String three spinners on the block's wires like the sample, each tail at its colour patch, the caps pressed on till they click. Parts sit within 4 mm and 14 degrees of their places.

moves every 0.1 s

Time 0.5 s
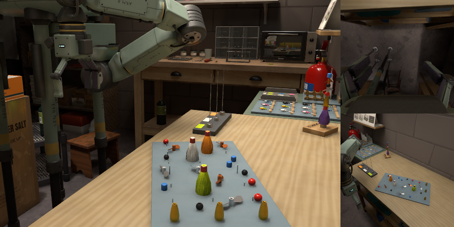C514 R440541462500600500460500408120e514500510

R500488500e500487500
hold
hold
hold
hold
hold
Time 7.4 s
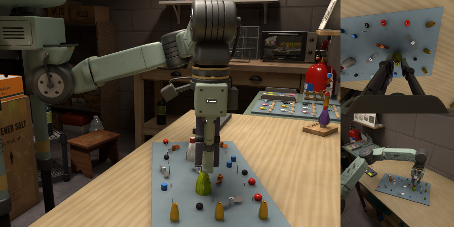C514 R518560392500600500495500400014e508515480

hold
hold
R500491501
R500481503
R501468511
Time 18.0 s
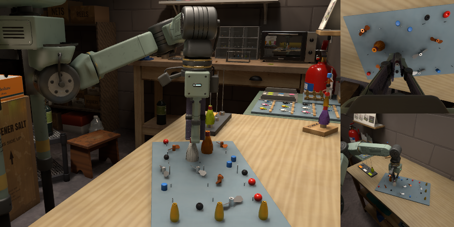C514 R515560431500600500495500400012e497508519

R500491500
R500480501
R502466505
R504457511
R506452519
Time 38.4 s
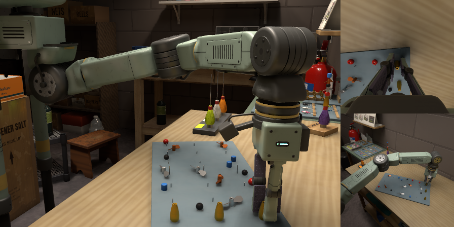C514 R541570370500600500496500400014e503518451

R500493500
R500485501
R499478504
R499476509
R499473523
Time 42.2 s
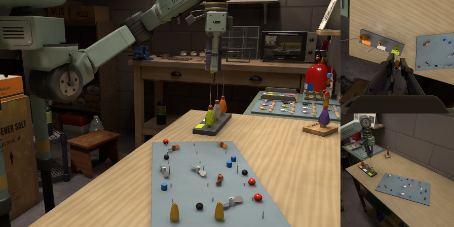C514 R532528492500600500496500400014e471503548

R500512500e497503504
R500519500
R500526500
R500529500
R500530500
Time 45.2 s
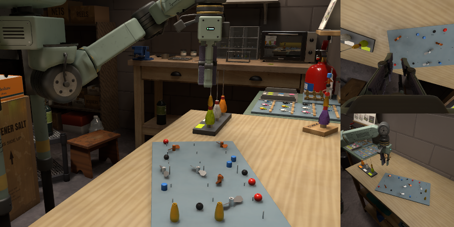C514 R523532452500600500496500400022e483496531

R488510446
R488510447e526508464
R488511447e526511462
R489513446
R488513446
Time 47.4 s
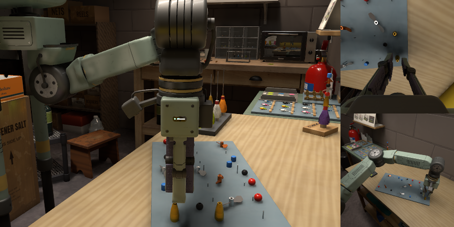C514 R505561368500600500496500400022e502510458

hold
hold
R500507500
R500514500
R500519500
R500518500
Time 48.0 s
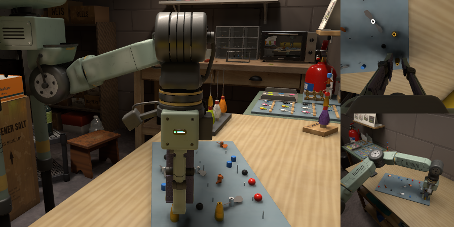C514 R505566368500600500496500400022e503512458

R500514500
R500510500500500500478
R500506500
hold
hold
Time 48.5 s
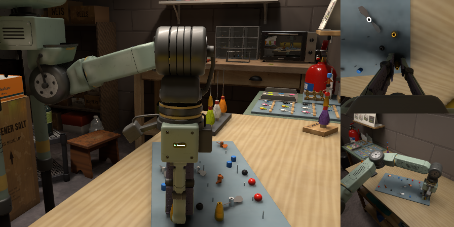C514 R505570368500600500496500400015e504514458

hold
hold
hold
R500493500
R500485500
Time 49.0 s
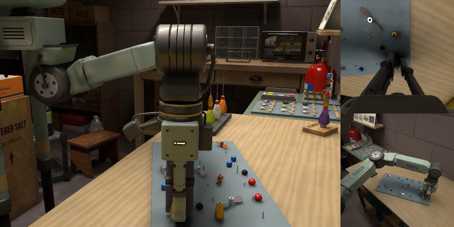C514 R505569368500600500496500400014e504514458

R500477502
R501474507
R505470521
R509468535
R512470545
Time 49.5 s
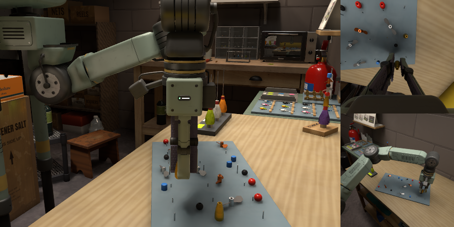C514 R507554378500600499496499400014e503507466

R512474548
R512478551
R513480552
R513482552
R513483553
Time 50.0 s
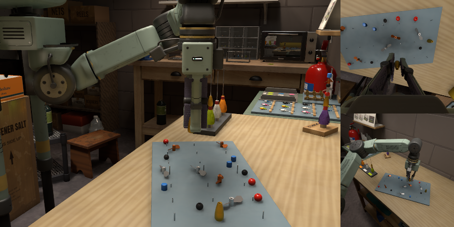C514 R514543405500600499496499400014e503502490

R514484554
R513485554e488495544
R513486554
R514486554
R514487553
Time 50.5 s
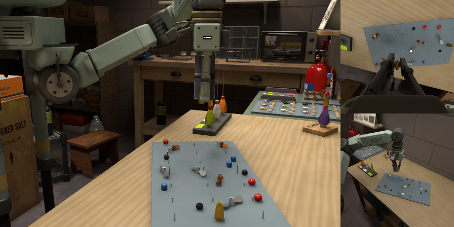C514 R521535433500600499496499400014e496501514

R514488553
R514488555
R514489555
R514490555e480502531
R514490555e473492530
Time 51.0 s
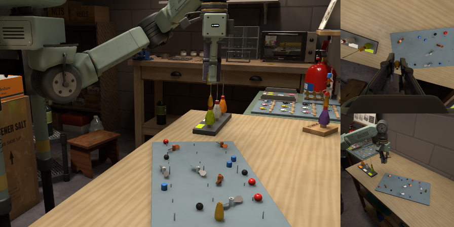C514 R528529461500600499496499400014e487504532

R513491554e472491527
R513491554e477498524
R514493554e477497521
R514493555e475492519
R513494554e478495516
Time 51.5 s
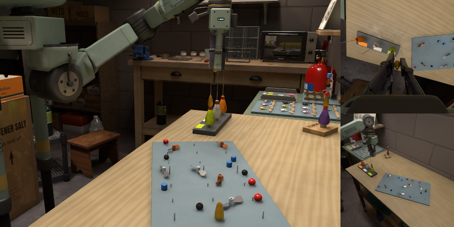C514 R535525489500600499496499400014e474501544

R513495553
R512499549
R510502540
R507504526
R504506514
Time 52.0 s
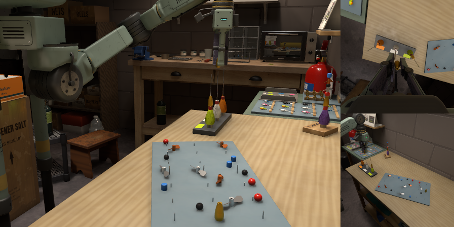C514 R540526510500600499496499400014e469503550

R502505505
hold
R500500500
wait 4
R500503500
R499506500
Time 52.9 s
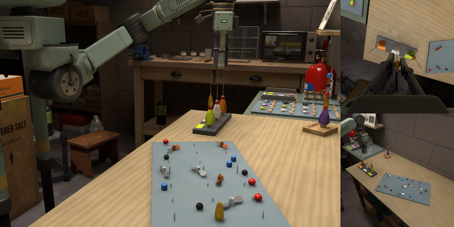C514 R540527511500600500496500400014e468504550

R499508500
R500509500
R501513500
R500518500
R500522500e494503505
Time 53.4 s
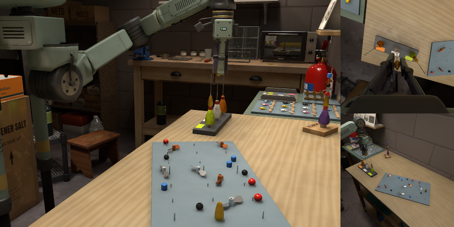C514 R540533511500600500496500400014e468507552

R500525500e490498505
R500526500e493501505
R500526500
R500525500
R500522500
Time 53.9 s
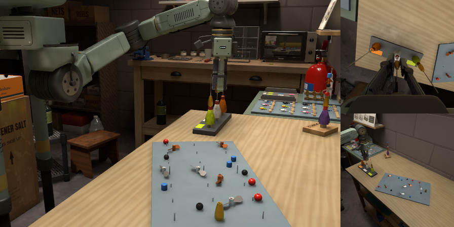C514 R540546511500600500496500400014e465509555

R499517500
R500511500500500500510
R500505500500500500508
hold
R500500500
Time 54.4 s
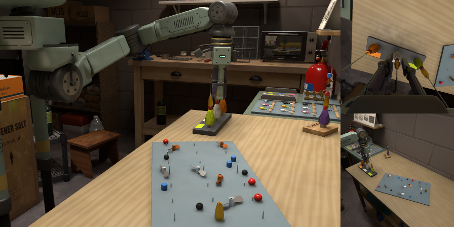C514 R540552511500600500496500400022e465512556

R500500500
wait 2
R500490500
R500477500
R500462500
R500454500
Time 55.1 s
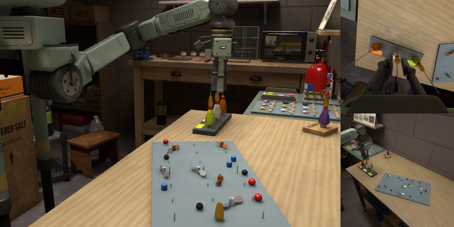C514 R540543511500600500496500400022e465508555

R500455499
R499461496
R498475483
R496487467500501500500
R495496453e512489485
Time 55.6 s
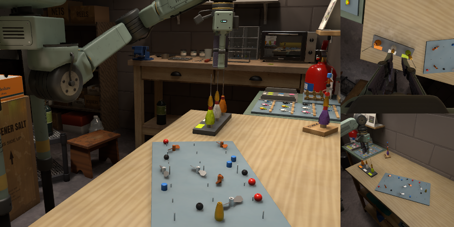C514 R539526504500600500495500400022e468500548

R494500446500502500500e515489482
R493502443500502500500
R493504442500502500500
R493505443500502500500
R493506443499502500500
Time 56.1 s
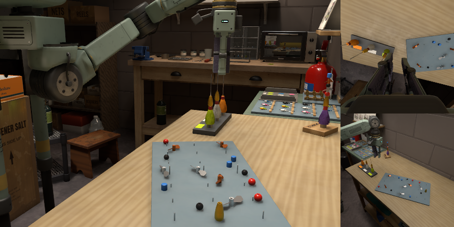C514 R535527475500600501492501400022e477495537

R493507444499502500500e519495473
R493508443499502500500e521496470
R493508444499502500500e527507468
R493508444499502500500e529511465
R494510443500502500500e524506462
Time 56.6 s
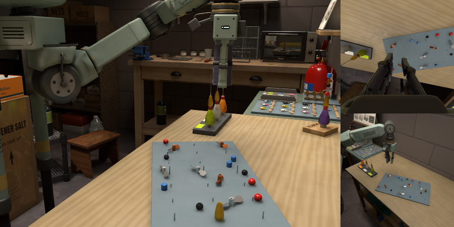C514 R532531446500600500488500401022e490496521

R494510443500502500500
R493511444499502500500
R493512445499502500500
R493513445499502499500
R494513445499502499500
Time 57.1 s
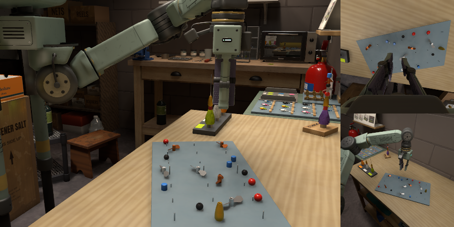C514 R528537417500600500485500401022e499497499

R494514444499502499500
R494515445500502500500
R494517446500502500500
R494519447499502500500
R494522447499502499500
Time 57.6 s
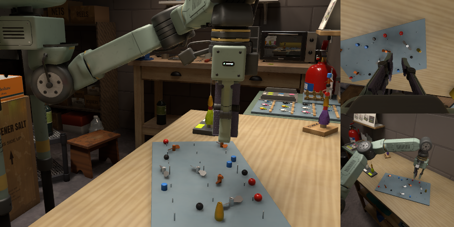C514 R525546388499600501481500402022e502502473

R495524451499502499500
R495527460499502499500
R497528469
R499523483
R500516493
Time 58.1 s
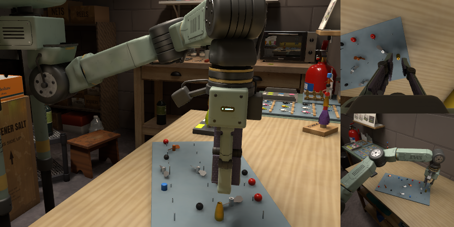C514 R523559369500600500479500402022e502509456

R501508499
R501503500
hold
hold
hold
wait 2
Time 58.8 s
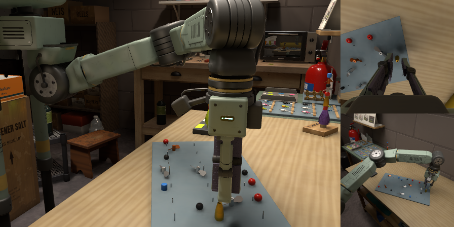C514 R523561368500600500479500402022e502510456

R500507500
R499514500e501502501
R499518500
R500517500
R500514500
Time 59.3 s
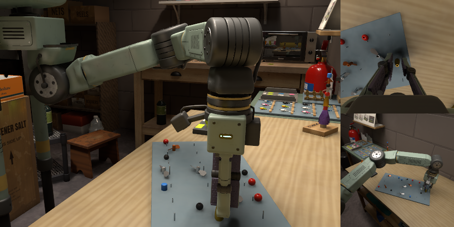C514 R523568368500600500479500402022e503512456

R500510500500501500478
R500506500
R500503500500500500500
hold
hold
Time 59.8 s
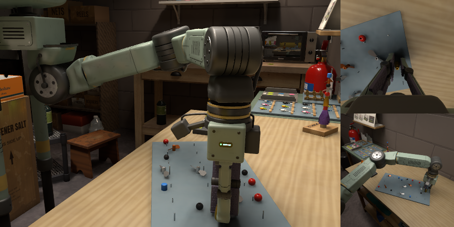C514 R523570368500600500479500402014e503514457

hold
hold
R500493500
R500484501
R500476502
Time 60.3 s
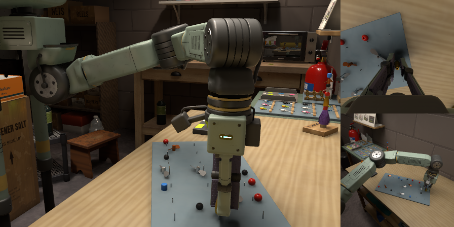C514 R523566369500600500478500402013e503512457

R501472507
R503467520
R506464534
R507467545500499501500
R508473549501498501500
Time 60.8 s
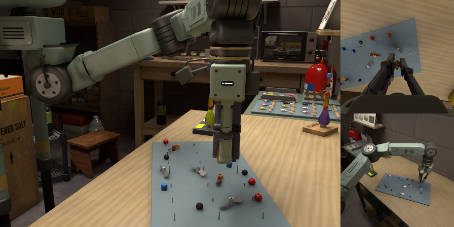C514 R525550384500600499479499402013e503504468

R508477553501498501500
R508479554501498501500
R509482555
R509484556501498500500
R509486556500498500500
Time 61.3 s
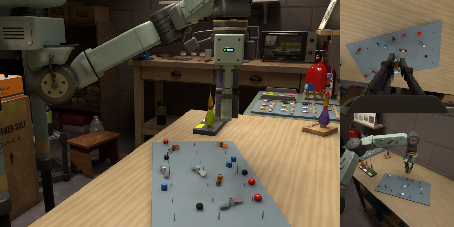C514 R529540412501600500483500402013e501499493

R509486555500498501500e487493545
R509487557501498501500
R509488557501498501500
R509490556501498500500
R509490557501498500500
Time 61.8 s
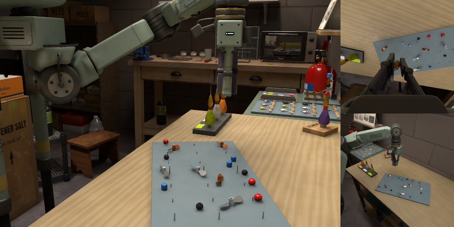C514 R534534441500600500486500401013e493497515

R509490558501498500500
R509491558500498501500
R509492557500498501500
R509492557500498500500e480502529
R509492558501498500500e479501527
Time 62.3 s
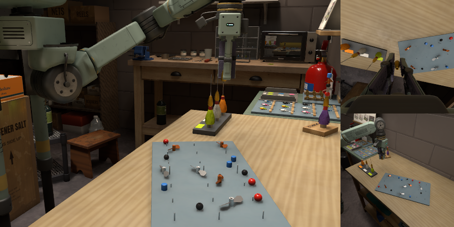C514 R538529468500600499489499401013e483499534

R509493557501498500500e481502523
R509494556e482504521
R509495557501498500500e482504519
R509495557501498500500
R509496557500498500500
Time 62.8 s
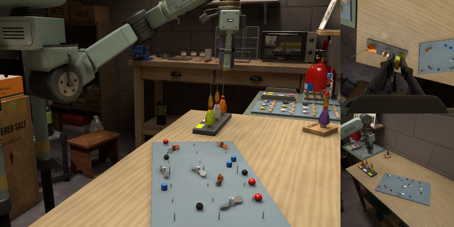C514 R542526497500600500493500400013e474501544

R509497558500498500500
R508498557501498500500
R508499551
R507500542501499500500
R505503529
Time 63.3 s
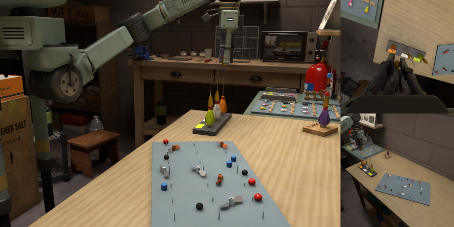C514 R547525526499600499495499400013e469503549

R503504518
R501504508
hold
hold
hold
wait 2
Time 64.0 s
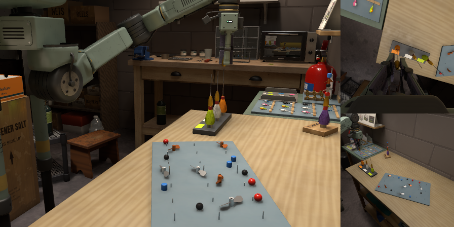C514 R547527529500600500495500400013e468504550

hold
R501503499
R501506499
R501508500
R500509500
R500513500
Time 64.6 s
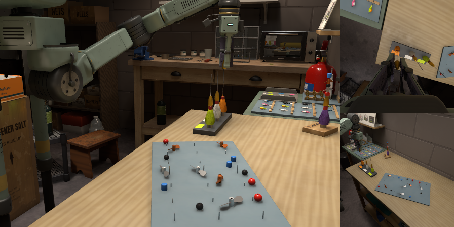C514 R547529529500600500495500400013e468505551

R500518500
R500523500
R500525500
R500527500e494511508
R501526499e493504506
